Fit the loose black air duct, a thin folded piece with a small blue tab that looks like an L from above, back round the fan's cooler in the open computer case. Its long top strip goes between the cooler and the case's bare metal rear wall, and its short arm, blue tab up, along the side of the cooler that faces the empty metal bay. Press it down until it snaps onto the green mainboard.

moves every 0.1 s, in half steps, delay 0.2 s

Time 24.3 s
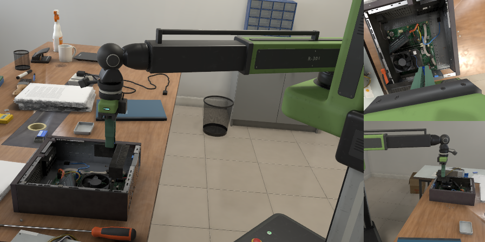C524 R457639503500600500503500600006e481572511

R500500500
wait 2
R502500500
R502500498500498500500
hold
R502500498
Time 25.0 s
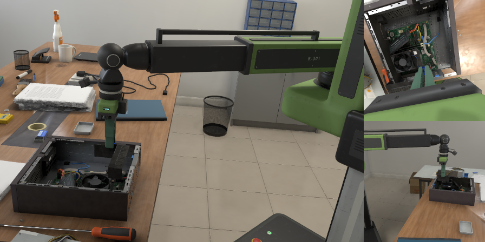C524 R457639502500600500504500600006e481572510

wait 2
R500504500
R500518500e498518498
R500536500e498536498
R500556500e498550498
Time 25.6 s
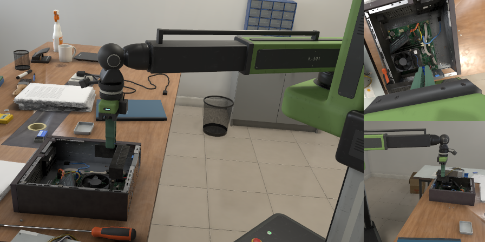C524 R458639502500600500503500600006e482572510

R500568500e498558498
R500570500e498562498
R500564500e498562498
R500550500e498550498
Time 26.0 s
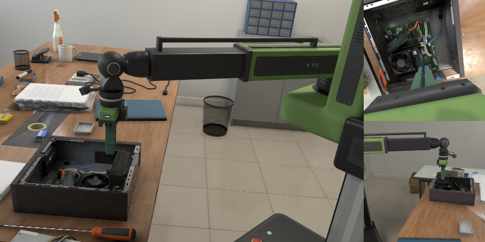C524 R458645502500600500503500600006e482578510

hold
hold
hold
hold
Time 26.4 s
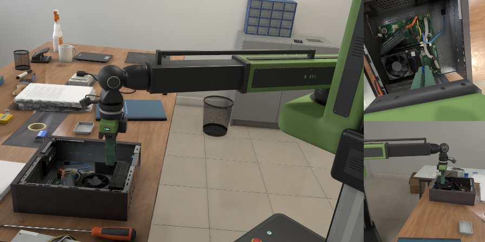C524 R458654502500600500503500600006e482587510

R502500500
hold
R504500500
hold
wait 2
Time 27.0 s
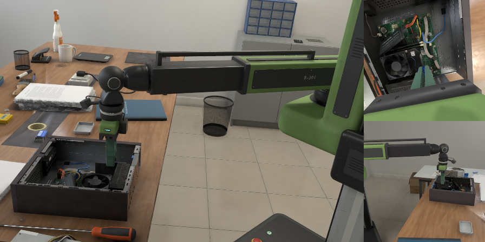C524 R458654502500600500503500600006e482587510

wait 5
R500502500
R500504500
R500508500
R500510500
R500510500
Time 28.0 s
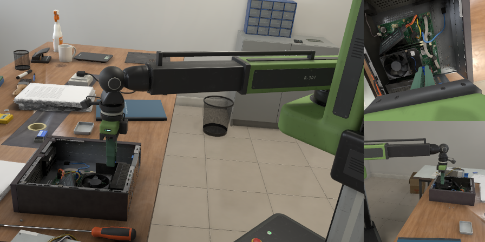C524 R458654502500600500503500600006e482587510

R500512500
R500512502
R500512502
R498512502
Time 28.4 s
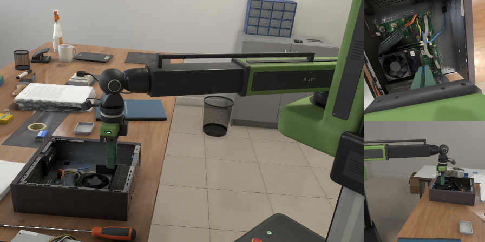C524 R458656502500600500503500600006e482589510

R498512500
R500512500
R500512500
R500512500
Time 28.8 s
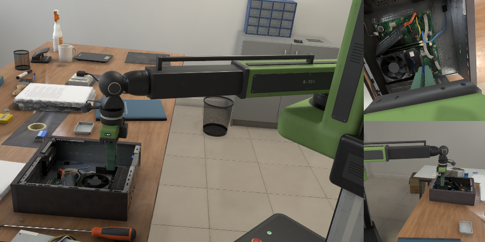C524 R458658502500600500503500600006e482591510

R500510500
R500508500
hold
R500500500500500500500
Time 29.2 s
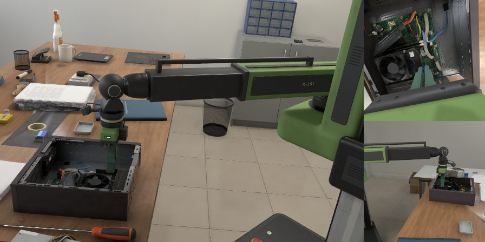C524 R458660502500600500503500600006e482593510

hold
hold
hold
hold
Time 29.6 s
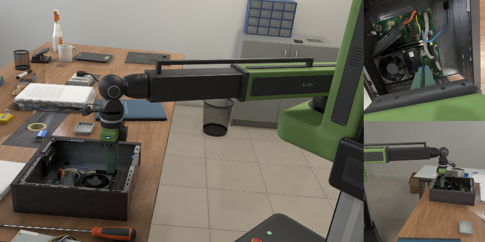C524 R458660502500600499503501600006e482593510

R500500500500500500511
hold
hold
hold
hold
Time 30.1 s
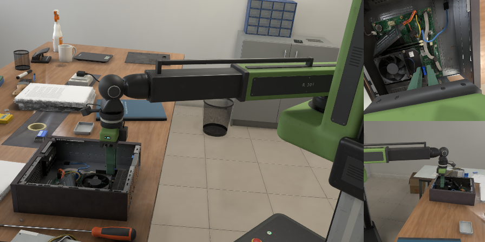C524 R458660502500600499503501600017e482593510

hold
R500498500
R500490500e500490500
R500478500e500478500
R500468500e500468500
R500470500e500470500
hold
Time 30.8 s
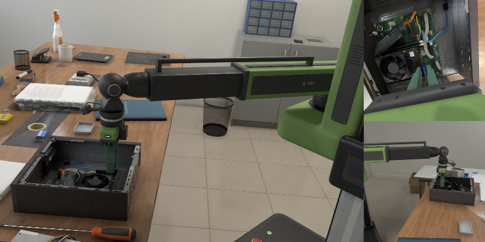C524 R458658502500600499503501600017e482592510

hold
hold
hold
R513500491500500500483
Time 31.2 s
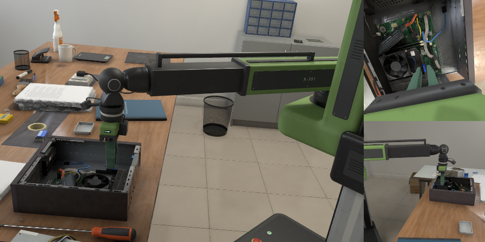C524 R458655502500600499503501600017e482588510

R527500480
R537500457
R540500439
R531500428502498500500
R521500428
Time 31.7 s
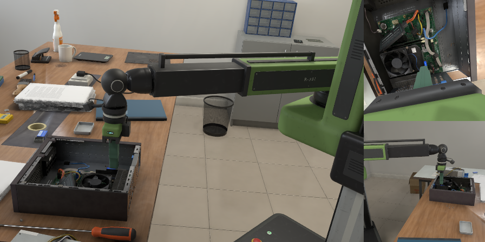C524 R461655499500600499503501600000e485588508

R510500445
R506500462
hold
hold
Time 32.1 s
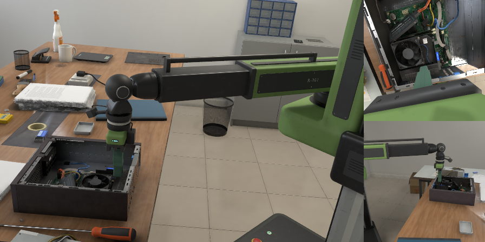C524 R465655488500600500502500600000e488588498

hold
hold
hold
R500502500
hold
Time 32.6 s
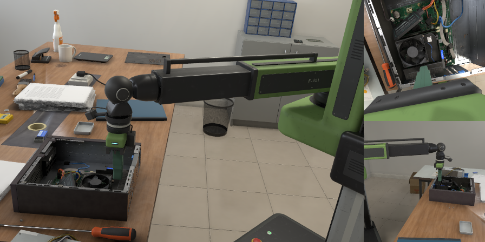C524 R465655486500600500502500600000e488588496

R500506500
R500508500
R500510500
R500510500
R500512500
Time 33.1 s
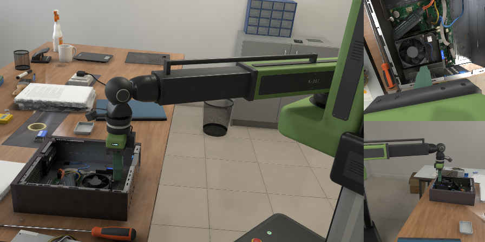C524 R466656486500600500502500600000e488589496

R500512500
R500510500
R500508500
R500500500e500498500
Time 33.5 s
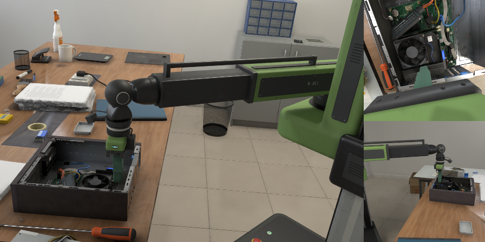C524 R466658486500600500502500600000e488591496

hold
hold
hold
hold
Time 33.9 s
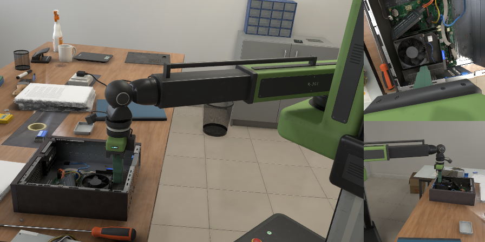C524 R466658486500600500502500600000e488591496

R500496500
R500484500e500484500
R500466500e500468500
R500450500e500452500
R500440500e500442500
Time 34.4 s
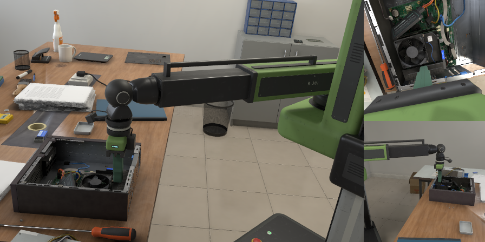C524 R466657486500600500502500600000e488590496

R500444500e500444500
R500458500e500458500
hold
hold
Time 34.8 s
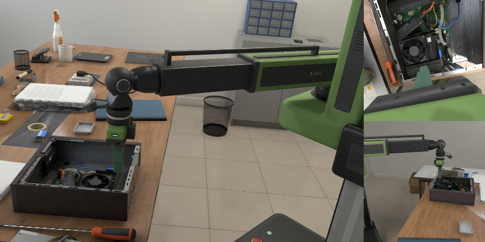C524 R466648486500600500502500600000e488582496

hold
hold
R496498500495500512500
R494496498488500525540
R496488498481500541540
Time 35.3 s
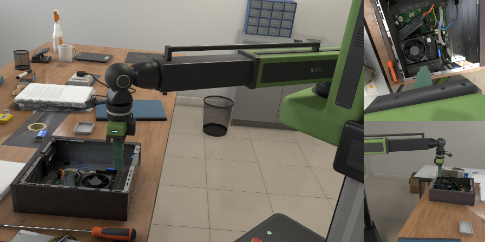C524 R466647486500600500502500600000e488579496

R498476500475500552540
R504460502472500560540
R510444505470500564540
R519428509468500566540
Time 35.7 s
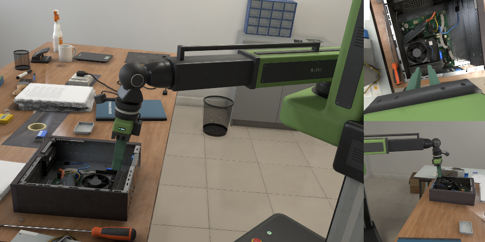C524 R465645485483598492501508600029e499580501

R525414510468500564540
R529410514470500560538
R529412514475500554500
R525428512481500539500
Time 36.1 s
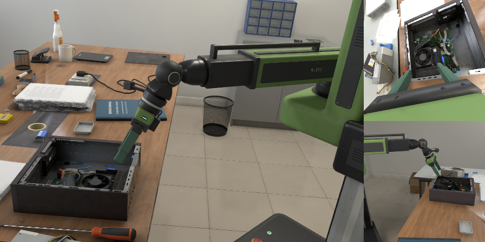C524 R467636486451584478496523597087e522579512

R519450509488500527500
R510470505493500514500
hold
hold
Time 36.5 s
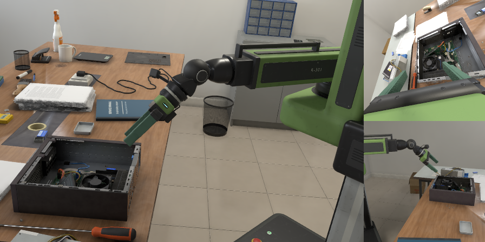C524 R471624488433567469489533594110e539579519

hold
hold
hold
hold
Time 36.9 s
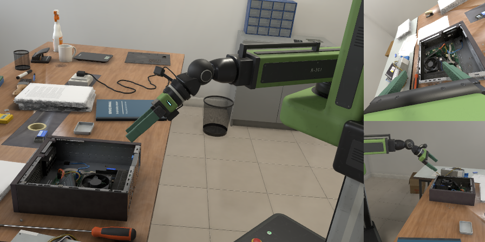C524 R472623489430564468488534593110e541579520

hold
hold
hold
hold
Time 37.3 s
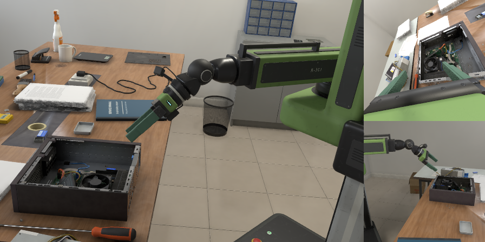C524 R472623488430564468488534593110e541579520

hold
